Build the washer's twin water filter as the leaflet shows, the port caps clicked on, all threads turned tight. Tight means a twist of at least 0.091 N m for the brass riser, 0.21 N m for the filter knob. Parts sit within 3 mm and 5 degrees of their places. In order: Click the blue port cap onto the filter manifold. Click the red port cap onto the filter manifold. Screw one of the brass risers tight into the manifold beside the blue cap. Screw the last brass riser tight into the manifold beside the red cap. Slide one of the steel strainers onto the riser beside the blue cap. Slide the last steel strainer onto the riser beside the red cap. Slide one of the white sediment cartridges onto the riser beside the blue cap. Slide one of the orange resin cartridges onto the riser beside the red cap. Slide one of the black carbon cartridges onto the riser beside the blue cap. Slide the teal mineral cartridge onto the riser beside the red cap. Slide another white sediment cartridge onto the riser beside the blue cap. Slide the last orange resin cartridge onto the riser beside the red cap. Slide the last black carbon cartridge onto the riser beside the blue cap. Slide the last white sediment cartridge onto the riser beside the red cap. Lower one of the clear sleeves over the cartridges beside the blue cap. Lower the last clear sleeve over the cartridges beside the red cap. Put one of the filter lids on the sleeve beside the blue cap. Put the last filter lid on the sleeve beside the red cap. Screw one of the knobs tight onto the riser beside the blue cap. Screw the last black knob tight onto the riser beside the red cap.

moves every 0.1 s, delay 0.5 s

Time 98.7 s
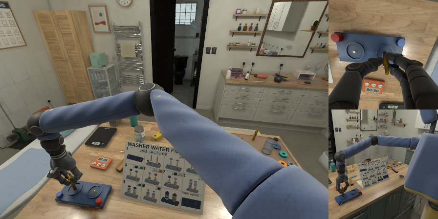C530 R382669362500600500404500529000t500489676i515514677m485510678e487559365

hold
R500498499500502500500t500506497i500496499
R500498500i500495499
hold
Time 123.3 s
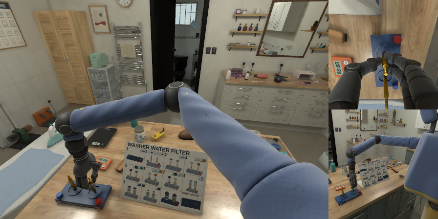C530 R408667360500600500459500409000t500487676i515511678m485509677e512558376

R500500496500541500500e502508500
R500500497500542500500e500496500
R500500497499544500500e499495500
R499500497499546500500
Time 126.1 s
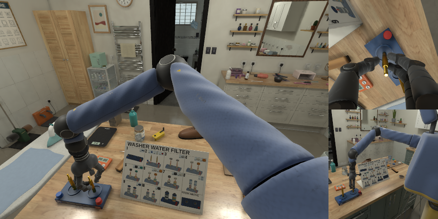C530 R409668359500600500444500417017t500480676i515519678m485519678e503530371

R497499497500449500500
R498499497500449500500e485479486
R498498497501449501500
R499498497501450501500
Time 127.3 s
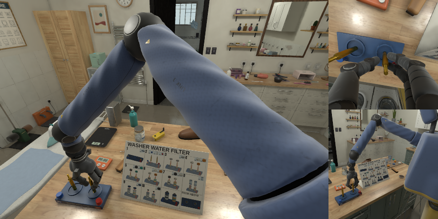C530 R407668358500600500599500517017t500480676i515519678m485519678e484502352

R502499498500460500500t500505500i500495500m500495500e497500498
R501499499500465500500e512509514
R502499500500473500500m500495500e516514520
R501499499500485500500t500505500i500495500m500501500
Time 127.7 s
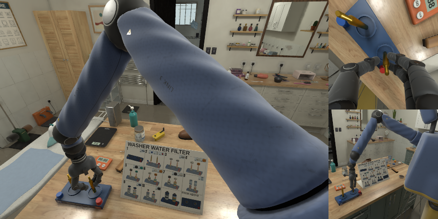C530 R408668358500600500559499581017t500480676i515519678m485519678e476494343

Ri500495500
Rt500505500i500495500
R500499498500503500500t500499500i500494500e506508508
R500499499500514500500t500500499i500498499m500499499e520521524
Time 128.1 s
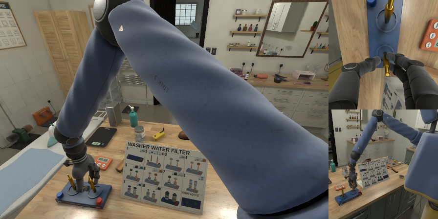C530 R408668358500600500505500600009t500484676i515516678m485516678e478495346

R499499500500527500500t500503499i500497498m500496499e529533535
R500499501500540500500t500507498i500495497m500493498
R499499500500549500500t500508497i500494497m500492497
R499499499500552500500i500496498m500494498
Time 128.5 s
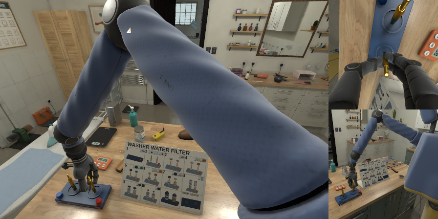C530 R408668357500600500497500600004t500488677i515512679m485517678e480496347

R499499500500553500500
R500499501500554499500
R501499501500553499500
R501499500500552500500
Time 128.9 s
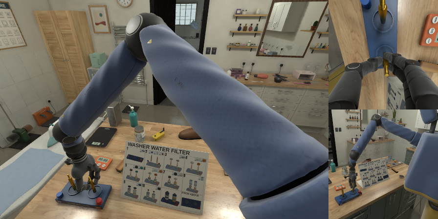C530 R407668357500600500543500590001t500488676i515509677m485515678e490509359

R501499500500551500500e510523510
R502499500500550500500
R502499499500550500500
R502499499499547499500
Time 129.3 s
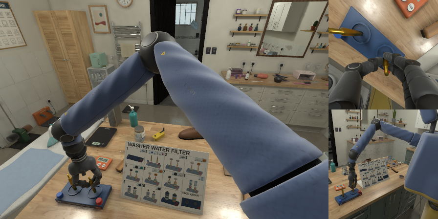C530 R407669358500600500595500531000t500489676i515509677m485514677e497520366

R502499499499544499500e505518505
R502499498500544500500e504510503
R502499498500548500500
R502499498500550499500e506520505
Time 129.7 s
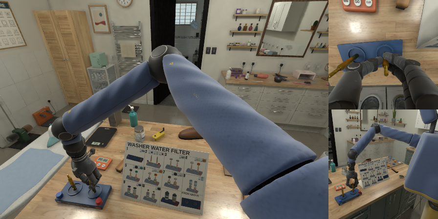C530 R407668359499600500590501456000t500488676i515508677m485514677e502529370

R502499498500549499500
R501499497500548500500
R501499497500548500500e507519504
R501499497499548500500
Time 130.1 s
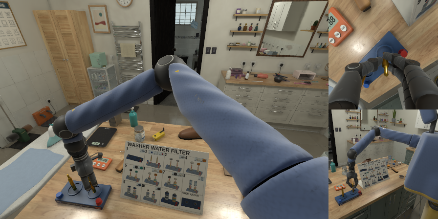C530 R408668360499600500541500409000t500488676i515508677m485514677e505536373

R501499496499548500500
R501499496500548500500
R500499496500548499500
R500499496500548499500e500515500
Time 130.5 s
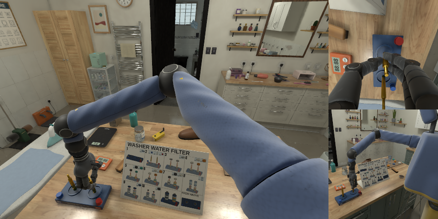C530 R409669360500600500467500406000t500489676i515508677m485514677e508545375

R499499496500548500500e500513501
R499499497500547500500e502515500
R499499497500547500500
R498500497500548500500
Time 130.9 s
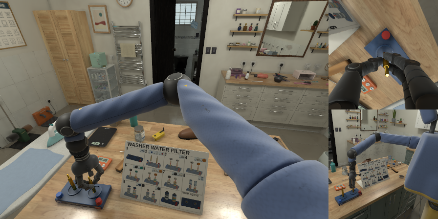C530 R409668359500600500412500452000t500489676i515509677m485514678e511553376

R498500498500546500500t500506498i500496499m500494498e500510500
R498500498500539500500e496488499
R499499499500530500500
R499499499500516500500e495480500
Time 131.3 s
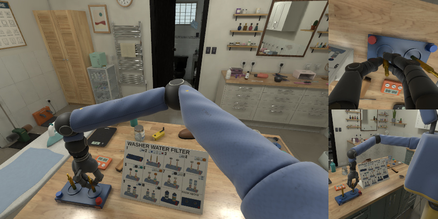C530 R409670358500600500405500532000t500490676i515509677m485515678e512561376

hold
hold
R500499500
Rt500504498i500499500m500497499
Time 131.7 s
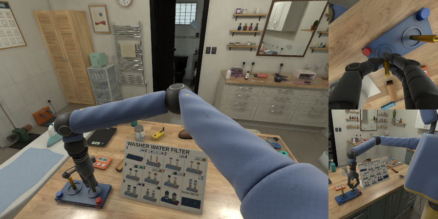C530 R409669357500600500435500576000t500489676i515508677m485514678e511560376

Rt500505498m500496499
R500499500500499500500t500503498i500500499m500497499
R500499499500497500500t500498500i500505501m500500499
R500499500500489500500t500492500i500510501m500504500e495479498
